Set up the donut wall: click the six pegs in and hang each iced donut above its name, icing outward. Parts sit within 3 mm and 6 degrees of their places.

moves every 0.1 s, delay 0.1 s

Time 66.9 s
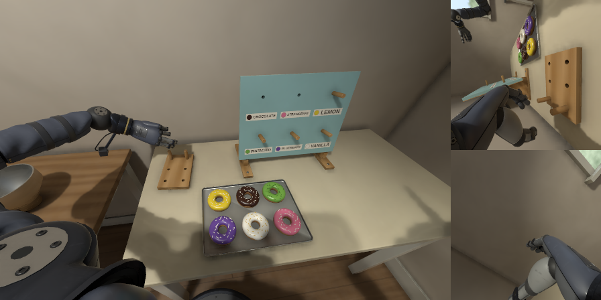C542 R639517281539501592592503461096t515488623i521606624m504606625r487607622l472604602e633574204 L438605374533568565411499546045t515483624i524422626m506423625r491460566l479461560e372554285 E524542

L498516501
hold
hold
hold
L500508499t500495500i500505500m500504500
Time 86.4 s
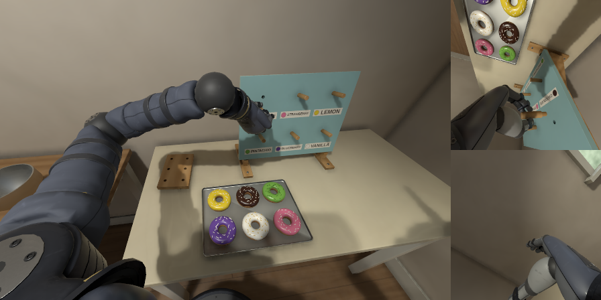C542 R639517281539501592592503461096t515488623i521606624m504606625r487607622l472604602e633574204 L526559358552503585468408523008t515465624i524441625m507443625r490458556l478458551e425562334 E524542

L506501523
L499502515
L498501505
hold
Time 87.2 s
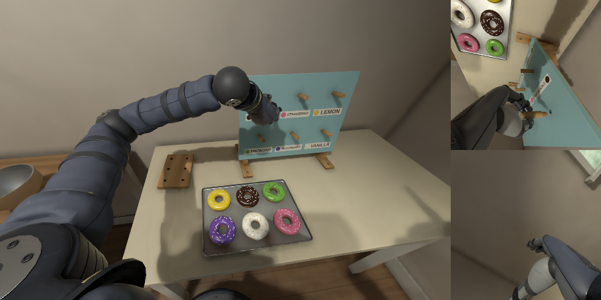C542 R639517281539501592592503461096t515488623i521606624m504606625r487607622l472604602e632574204 L531558367555500584473405518008t515465624i524441625m507443625r490458556l478458551e429561335 E524542

L500501505
L500501504500500500500
L499501504
L499501504
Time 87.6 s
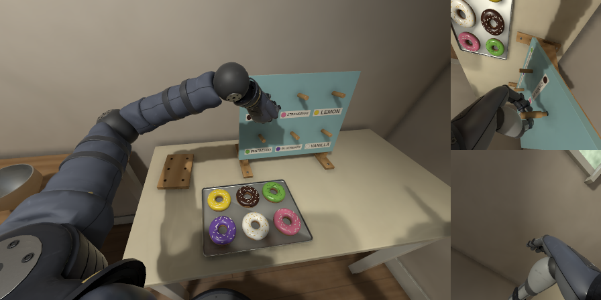C542 R639517281539501592592503461096t515488623i521606624m504606625r487607622l472604602e632574204 L532559369555503584473406521008t515465624i524441625m507443625r490458556l478458551e429562335 E524542

L499501504
hold
hold
hold
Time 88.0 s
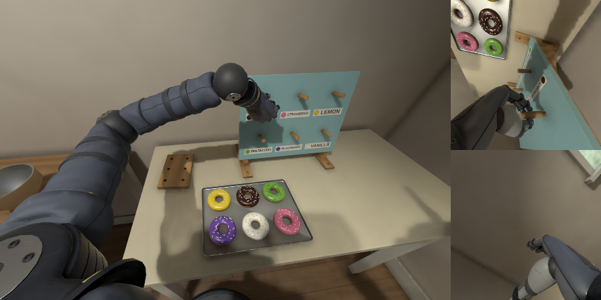C542 R639517281539501592592503461096t515488623i521606624m504606625r487607622l472604602e632574204 L531559370555503584473406521008t515465624i524441625m507443625r490458556l478458551e429562335 E524542

L499498503496500499500t502490497i499507498m499505497r500499500
L499497505492500499500t503484495i498510497m499508496l500500501
L499498507494500499500t504480493i498512496m499510495
L499500507
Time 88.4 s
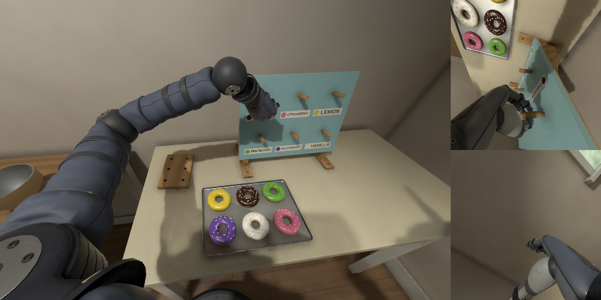C542 R639517281539501592592503461096t515488623i521606624m504606625r487607622l472604602e633574204 L531559372555508583472408528007t515465624i524442625m506444625r490457556l478458551e429561335 E524542

L498501506
L498501506l501500500
Lm500508496
hold
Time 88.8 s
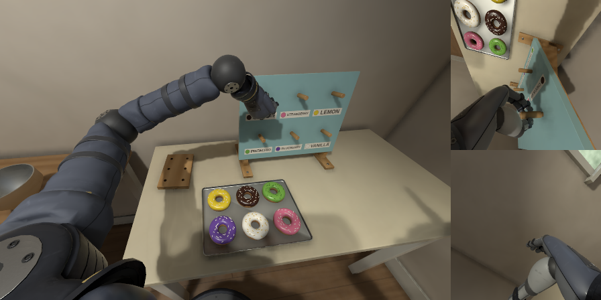C542 R639517281539501592592503461096t515488623i521606624m504606625r487607622l472604602e633574204 L531559373555508583472408528006t515464624i525442625m506444624r490457556l478458551e429561335 E524542

hold
L500500502t502490497i498506498m500504498
L500500500t500499500i499500500m499500500
L501499499t500501500i500498500m500499500
L501498497t500503500i500497500m500497500
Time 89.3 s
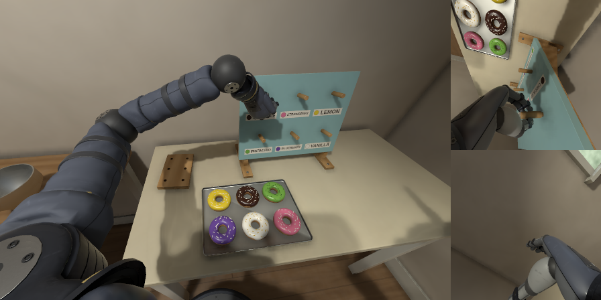C542 R639517281539501592592503461096t515488623i521606624m504606625r487607622l472604602e633574204 L531559372555509583471408528007t515465624i524441626m506444625r490457556l478458551e429561335 E524542

L502497491t500504500i501497500m500496500
L502495485t500508500i500492500m500491500r500501502l500501501
L502492483t500508500m500490500r500500504l500502504
L501490485i499494500r500501504l500501503
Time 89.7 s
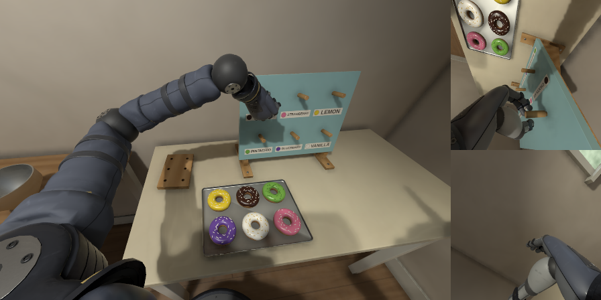C542 R639517281539501592592503461096t515488623i521606624m504606625r487607622l472604602e632574204 L531558368555508583471408528016t514469624i525437626m506439625r490457557l478458551e429561335 E524542

L501490490t501503500l501501506
L500490496m500499501r500503504
L499492500r500502504
L499495503r500501504l500500502
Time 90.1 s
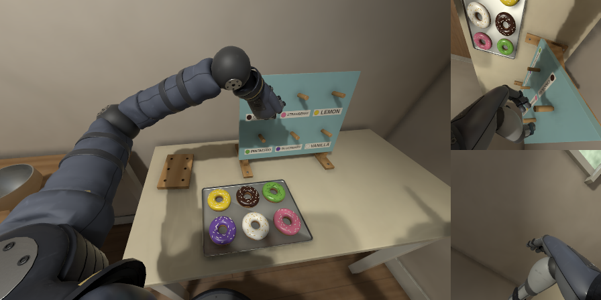C542 R639517281539501592592503461096t515488623i521606624m504606625r487607622l472604602e632574204 L532553364555508583471408528029t515475624i524431626m506431625r490459561l479460557e431558335 E524542

L499499505r500500502
L499501507r500500502l500501501
L498502509
L497502513500500500500
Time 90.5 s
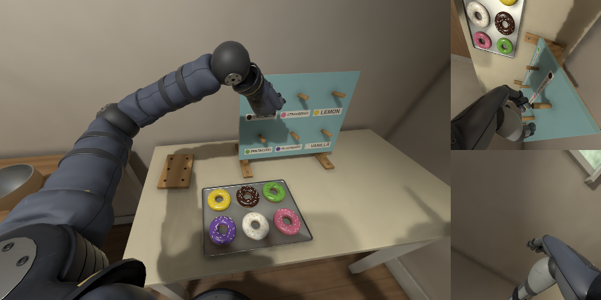C542 R639517281539501592592503461096t515488623i521606624m504606625r487607622l472604602e632574204 L532552366555508583472408528029t515475624i524431626m506431626r490460565l479461559e431558335 E524542

L497504515
L496506516
L496505514i501501500
L496503512
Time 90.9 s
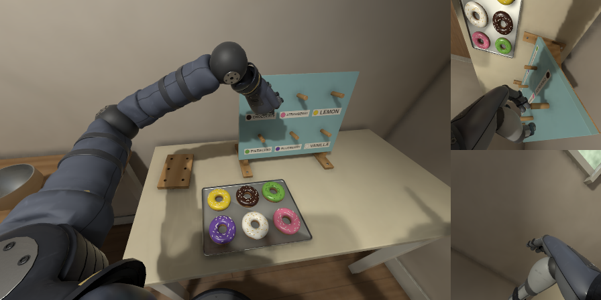C542 R639517281539501592592503461096t515488623i521606624m504606625r487607622l472604602e632574205 L531553369556509582472409529029t515475624i522431625m506431626r490460566l479461560e430559336 E524542

L497501507i502501500
L499499502
L500497498i503502500
L500496495i503502500
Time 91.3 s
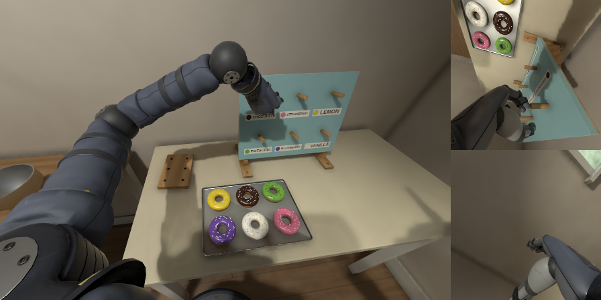C542 R639517281539501592592503461096t515488623i521606624m504606625r487607622l472604602e632574204 L531553368556509582471409529029t515475624i522430625m506431626r490460566l479461560e430558336 E524542

L500497495i502503500
hold
hold
L500500500i499500500
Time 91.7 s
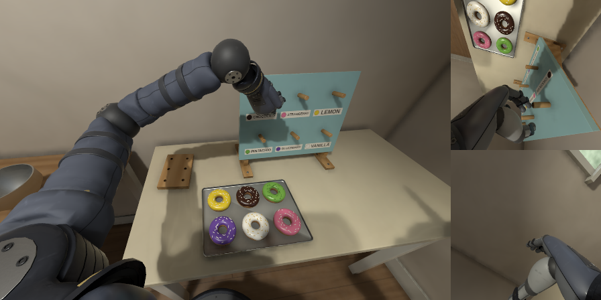C542 R639517281539501592592503461096t515488623i521606624m504606625r487607622l472604602e632574204 L532552366555509583472408528029t515475624i525432626m506431626r490460566l479461560e431557336 E524542

R500500500 L501500498t500504500i499495500m500496500
L500500489499500500500t500512500i499487500m500488500
L497502478498500500500t500520500i499479500m500480500
L489510471493498498500t500525500i499475500m500475500
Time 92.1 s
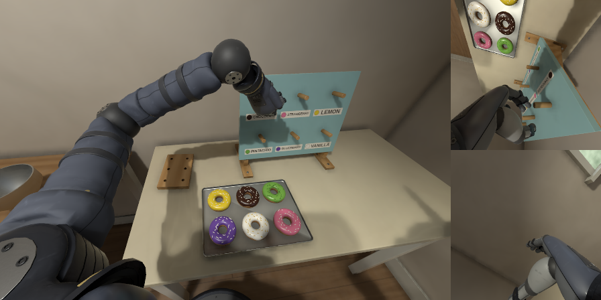C542 R639517281539501592592503461096t515488623i521606624m504606625r487607622l472604602e632574204 L532552364555509583472409529036t515479624i524428626m506427626r490460566l479461560e431557335 E524542

L482520469487495496500t500522500i500479500m500478500
L480525472483494495500m500486499e480510495
L480525477482494495500i500495499
L480526480482494495500
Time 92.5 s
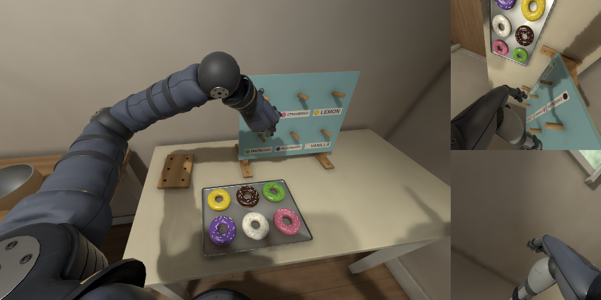C542 R639517281539501592592503461096t515488623i521606624m504606625r487607622l472604602e633573204 L525559352551520584465416542091t515506625i524400626m506400626r490460566l479461560e426560334 E524542

L480526481482494495500
L479527482482495494500i500499500
L479527483482495494500
L479528484483494495500
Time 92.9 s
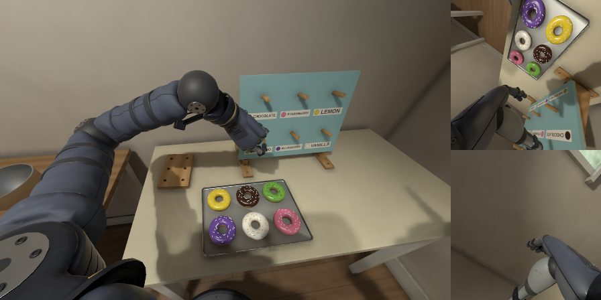C542 R639517281539501592592503461096t515488623i521606624m504606625r487607622l472604602e632573204 L517570344547536581456431557093t515507624i524399625m506399625r490460566l479461560e415566330 E524542

L480529484483494495500
L481529485482494495500
R500500500 L480530485482494495500
L480530486482495495500
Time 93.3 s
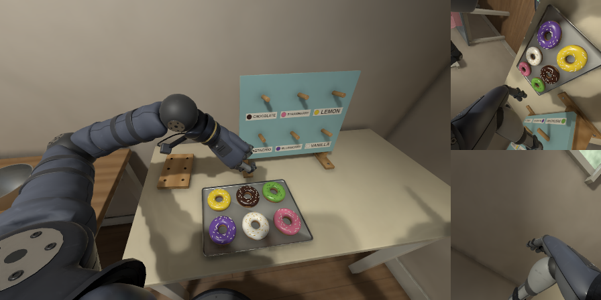C542 R639517281539501592592503461096t515488623i521606624m504606625r487607622l472604602e633573204 L507584336543555572444454569093t515507624i524399625m506399625r490460566l479461560e402571321 E524542

L480531487482495495500
L481532489483494495500
L482533489483494494500
L483536489483495494500
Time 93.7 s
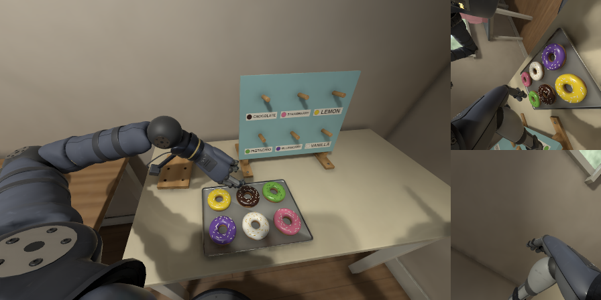C542 R639517281539501592592503461096t515488623i521606624m504606625r487607622l472604602e633573204 L500597330543567560436475573093t515507624i524399625m506399625r490460566l479461560e388571309 E524542

L484538491484495495500
L489535494489496497500
L494530497495498499500
L498517499
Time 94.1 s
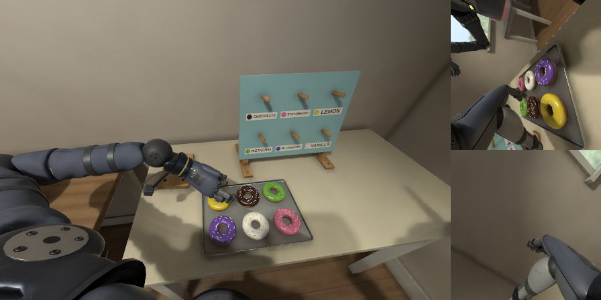C542 R639517281539501592592503461096t515488623i521606624m504606625r487607622l472604602e633573204 L493614325544577546429499570093t515507624i524399625m506399625r490460566l479461560e381568300 E524542

L500506499
hold
hold
L499507499
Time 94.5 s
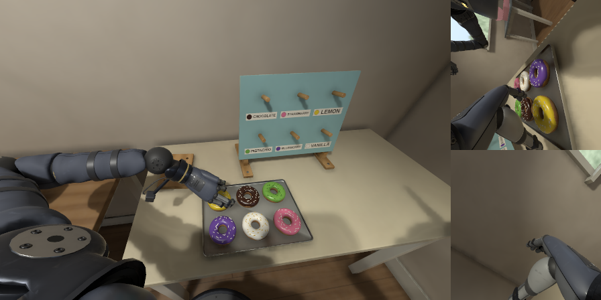C542 R639517281539501592592503461096t515488623i521606624m504606625r487607622l472604602e633573204 L492619324544578545428500570093t515507624i524399625m506399625r490460566l479461560e380569300 E524542

L499515498
L499520499
L500519500
L500515500
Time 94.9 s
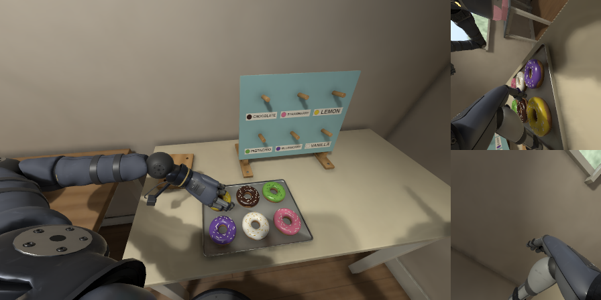C542 R639517281539501592592503461096t515488623i521606624m504606625r487607622l472604602e633573204 L492625324544578545428500570093t515507624i524399625m506399625r490460566l479461560e381571299 E524542

L500509500
hold
hold
L500500500
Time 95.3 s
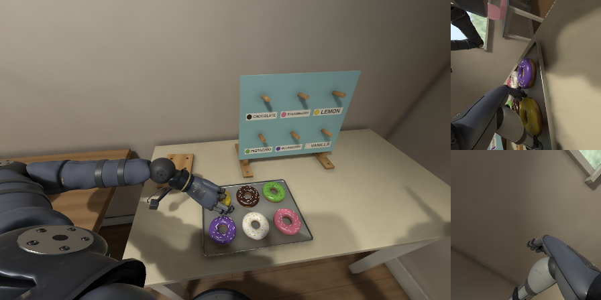C542 R639517281539501592592503461096t515488623i521606624m504606625r487607622l472604602e633573204 L492629324544578545429500570093t515507624i524399625m506399625r490460566l479461560e381573300 E524542

hold
Lt500497500i500505500m500505500
Lt500489500i500512500m500513500
Lt500489500i500512500
Lt500490499i500511499m500512500
Lt500501500i500499500m500501500
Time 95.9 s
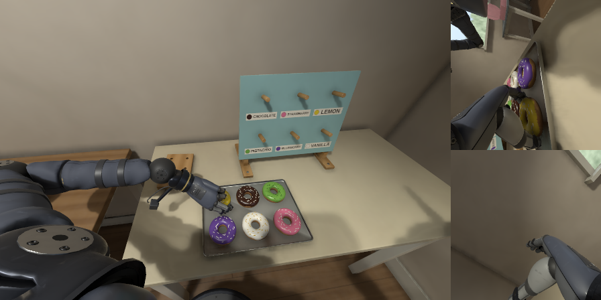C542 R639517281539501592592503461096t515488623i521606624m504606625r487607622l472604602e633573204 L492629324544578545429500570075t515500624i524410625m506408625r490460566l479461560e381573300 E524542

Lt500498501i500498500r500499498l500499498
Lr500500497
Lt499492500i500504500m500504500l501500497
L500498500m500505500r500500497l501500498
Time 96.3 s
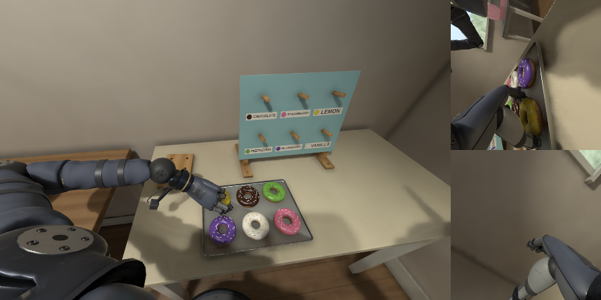C542 R639517281539501592592503461096t515488623i521606624m504606625r487607622l472604602e633573204 L492629324544578545429500570076t515500625i524409625m506408625r490460564l478460558e381573300 E524542

L501489500t500495500m500506500l500500498
L504478501
L515468504504502502500r500499499l500499499e510500513
L527462507509503503500m500503500
